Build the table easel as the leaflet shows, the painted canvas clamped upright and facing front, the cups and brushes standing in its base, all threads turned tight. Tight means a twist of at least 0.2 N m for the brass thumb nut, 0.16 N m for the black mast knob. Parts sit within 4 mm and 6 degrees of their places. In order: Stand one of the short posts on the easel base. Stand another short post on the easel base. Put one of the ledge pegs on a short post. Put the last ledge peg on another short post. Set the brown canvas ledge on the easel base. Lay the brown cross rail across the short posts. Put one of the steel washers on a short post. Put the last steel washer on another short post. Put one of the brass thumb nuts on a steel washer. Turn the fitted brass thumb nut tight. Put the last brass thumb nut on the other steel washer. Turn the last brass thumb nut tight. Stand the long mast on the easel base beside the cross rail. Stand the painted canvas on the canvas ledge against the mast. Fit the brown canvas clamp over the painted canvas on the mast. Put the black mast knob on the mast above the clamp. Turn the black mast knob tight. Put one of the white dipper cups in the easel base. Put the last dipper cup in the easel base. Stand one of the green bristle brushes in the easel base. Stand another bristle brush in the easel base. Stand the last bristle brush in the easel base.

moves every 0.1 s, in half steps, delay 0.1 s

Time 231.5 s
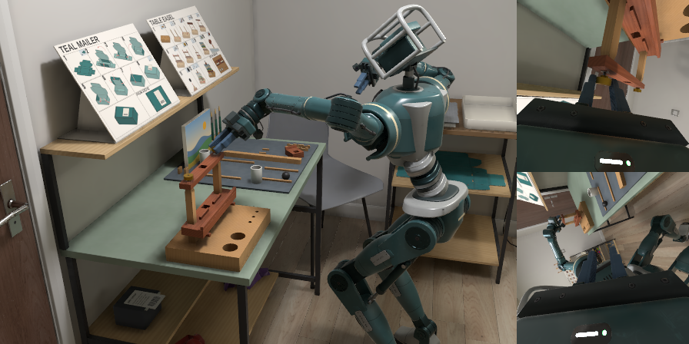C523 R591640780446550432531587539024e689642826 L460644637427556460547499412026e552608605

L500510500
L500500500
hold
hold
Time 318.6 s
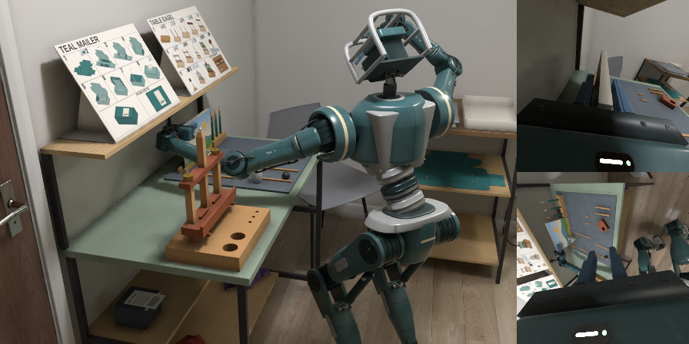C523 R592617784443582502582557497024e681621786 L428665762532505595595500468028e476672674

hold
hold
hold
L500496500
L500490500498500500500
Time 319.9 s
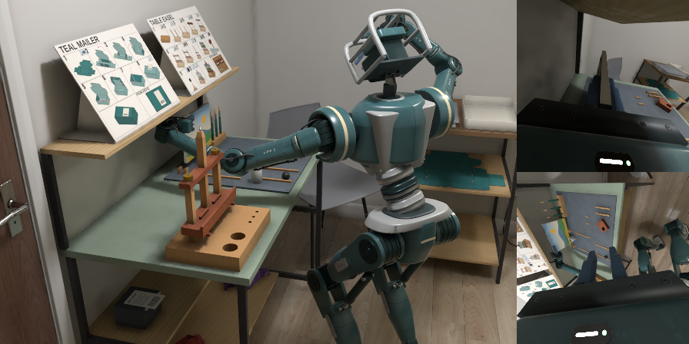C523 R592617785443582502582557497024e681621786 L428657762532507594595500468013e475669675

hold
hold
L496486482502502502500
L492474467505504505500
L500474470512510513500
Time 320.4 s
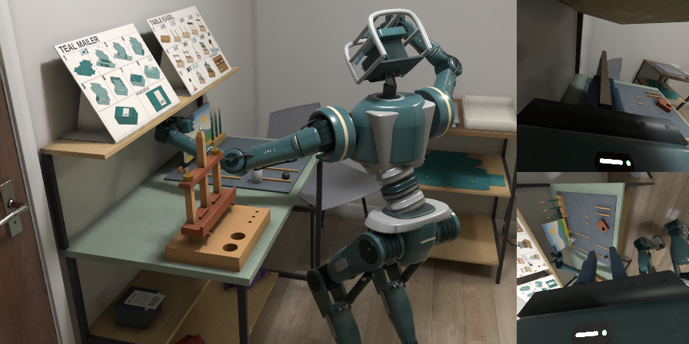C523 R592617785443582502582557497024e681621786 L428657761533506594594501467013e475669675

L515484488519516520500
L532490510521522523500
L544490527519522522500
L561490548516522516500
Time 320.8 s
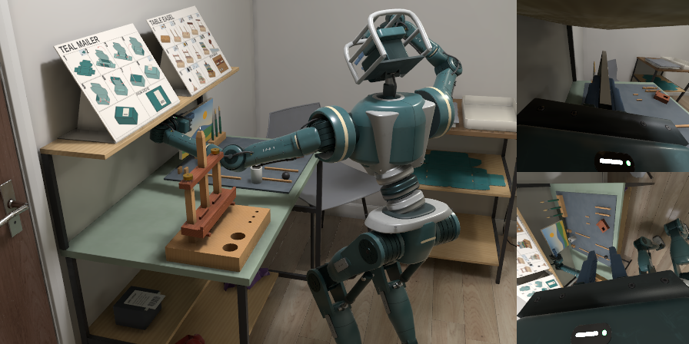C523 R592617784443582502582557497024e681621786 L430653757542500591589516458013e474666677

L575490565515522510500
L586492571513520504500
L591494565506518499500
L599496547499516494500
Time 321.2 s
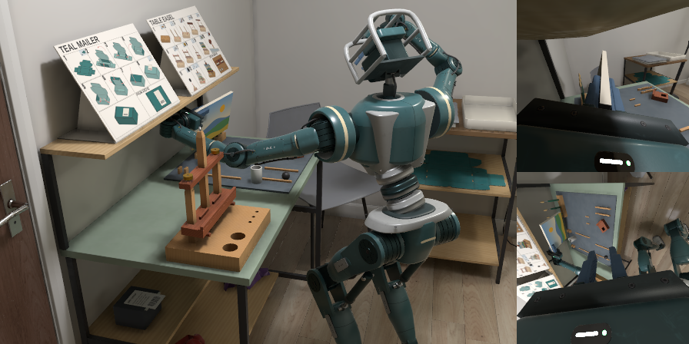C523 R592617785443582502582557497024e681621786 L445651770556495583580529447013e477668685

L605494533497514494500e524554501
L610492520495514495500
L610486512493516495500
L612482505491516495500
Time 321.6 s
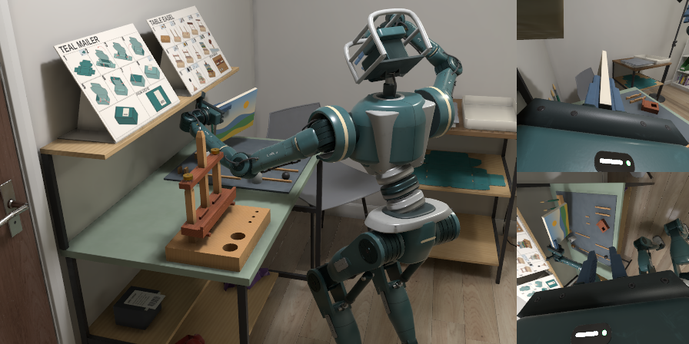C523 R592617784443582502582557497024e681621786 L467650778565495576575525438013e482679686

L609474504491514495500
L603460501490514497500
L596446497488516500500e498490516
L580428497488518502500
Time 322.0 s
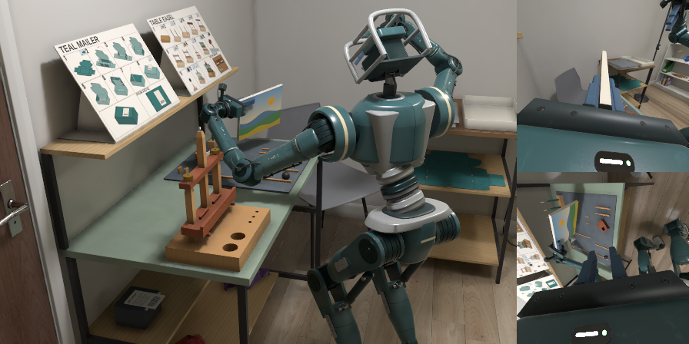C523 R592617784443582502582557497024e681621786 L490644778572499569568518429013e483682684

L569416501488522502500
L566410509488524500500
L569414517488524498500
L574418523489526495500
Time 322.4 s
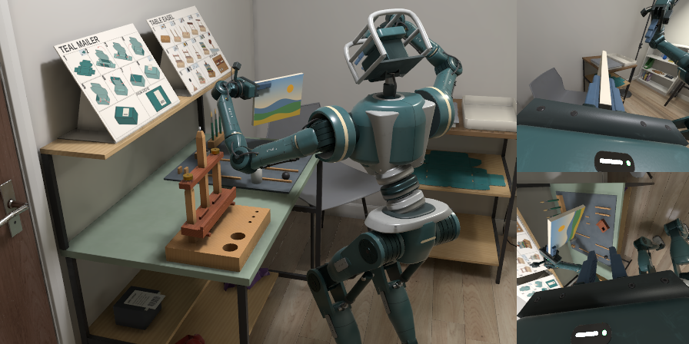C523 R592617784443582502582557497024e681621786 L506628779582506557556511418013e482673694

L576422524493526493500
L578424526493526491500e535444578
L574430523491524493500e537446568
L548456514496514497500e526464545
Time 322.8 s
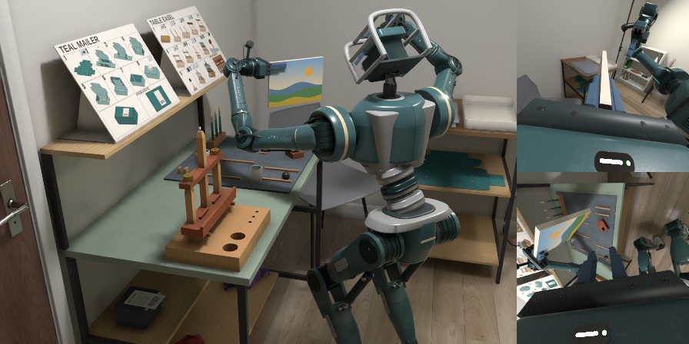C523 R592617784443582502582557497024e681621786 L522611784592506539539503408013e487659710

L517484506500504498500e510488517
L498498500
hold
L500500500500500498500
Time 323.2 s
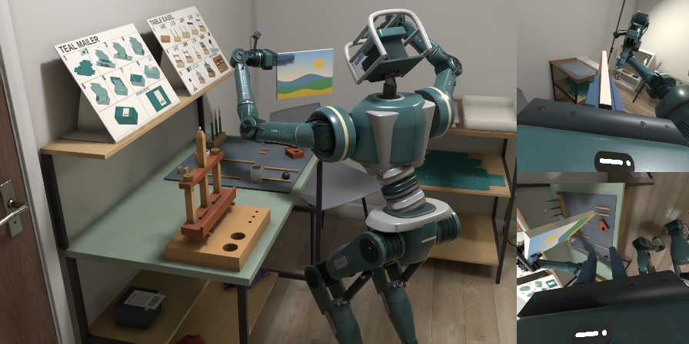C523 R592617784443582502582557497024e681621786 L528606786594506533533500406013e490655715

L500500500
B498501503
B491504513
B480508527
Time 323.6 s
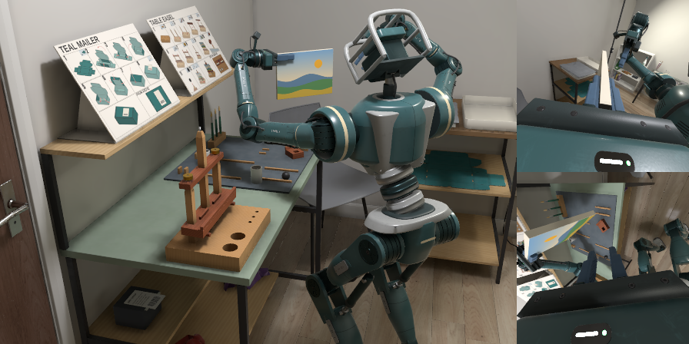C523 R592617784443582501582557497024e680621786 L528606785594505533534499406013e490655715

B469511542
B460514554
B453516563
B448518570
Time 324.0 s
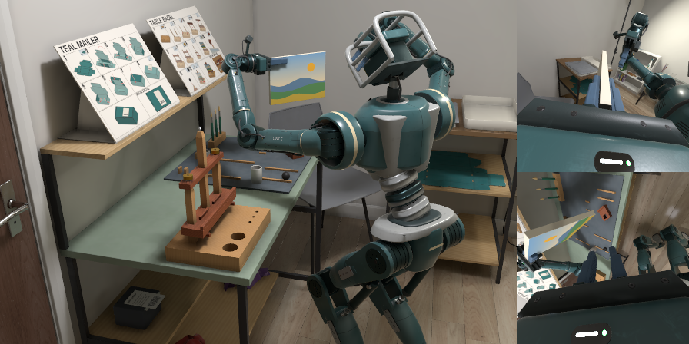C523 R582617770443582495582557506024e670621781 L519606764590505544544499410013e489655689

B445519575
B444519576
B446518574
B449517569
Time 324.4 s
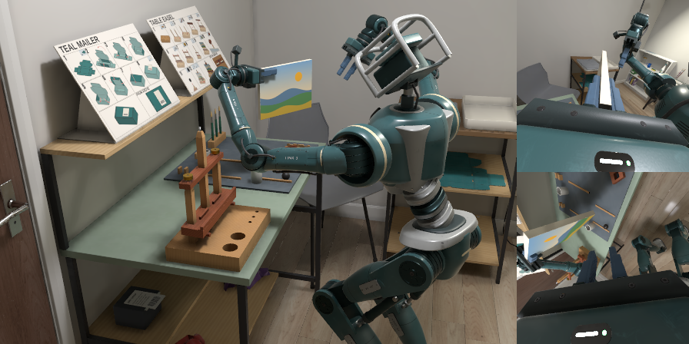C523 R568617739445582483578557524024e652621769 L508606720578505562562499422013e494655641

B455515562
B462513552
B472510539
B482507525
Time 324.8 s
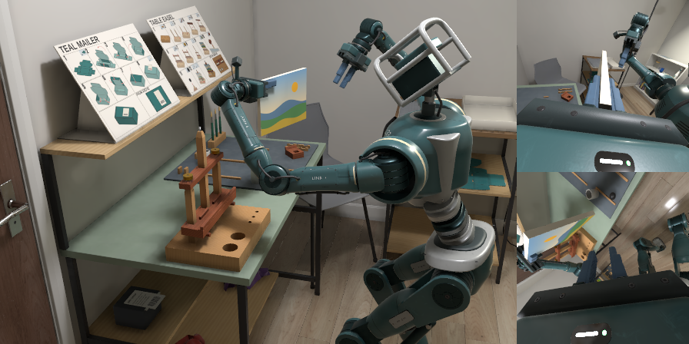C523 R562617711449582473573557538024e639621756 L506605681565505576576499435013e508655601

B492503512
B500503508
B506508514
B511515526
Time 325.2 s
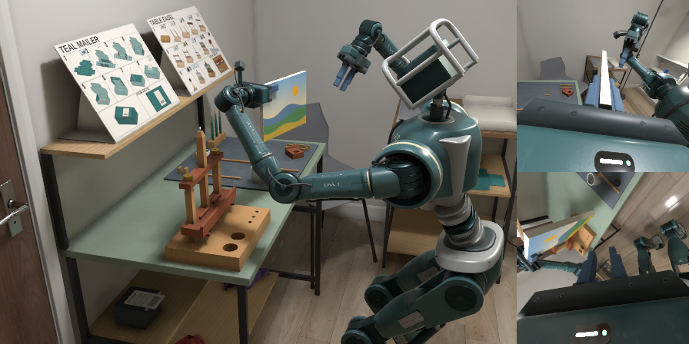C523 R561617704451582470570558542024e635621753 L507605671561505579579499439013e512655591

B514521538
B517526547
B519531555
B521534561
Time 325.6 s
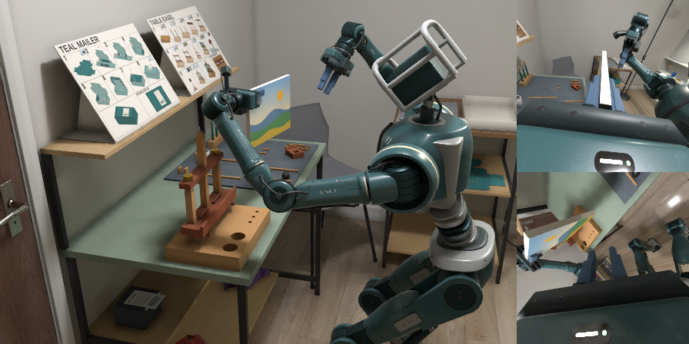C523 R544617693454582465566558549024e613621749 L494606654553505585585499447013e507655575

B522536566
B523538568
B523538568
B522537566
